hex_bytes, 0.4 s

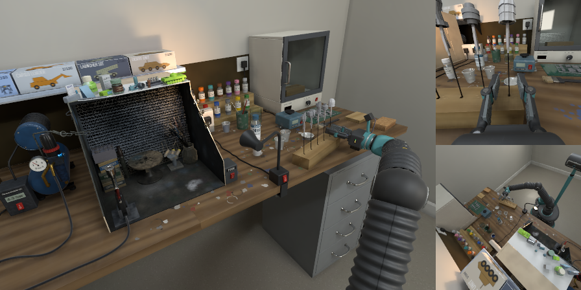R 444 444 922, -66 -7 75, 75 0 66, 35. Camera 520, -4 46 89, 100 8 0

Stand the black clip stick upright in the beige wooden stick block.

94A8014B7800800800A2A
